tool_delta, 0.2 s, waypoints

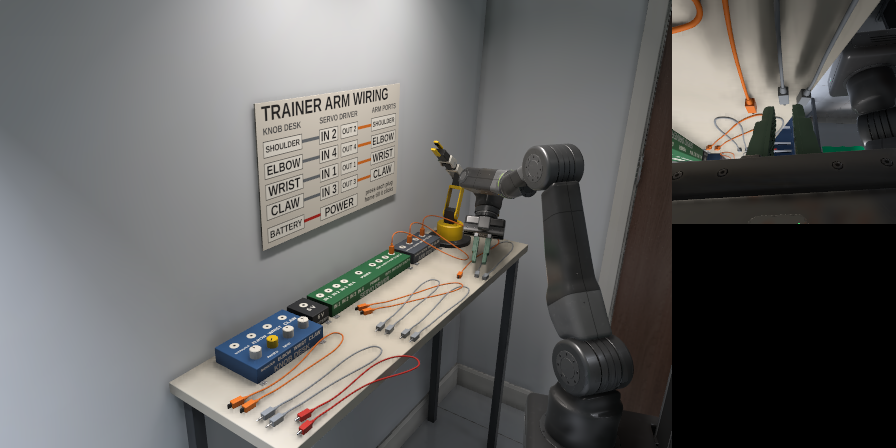R 399 600 1368, -24 76 -60, 93 1 -36, 17. Base. Camera 1463, 0 34 94, 100 1 0

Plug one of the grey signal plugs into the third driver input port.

R504501503500498502500 B500500500
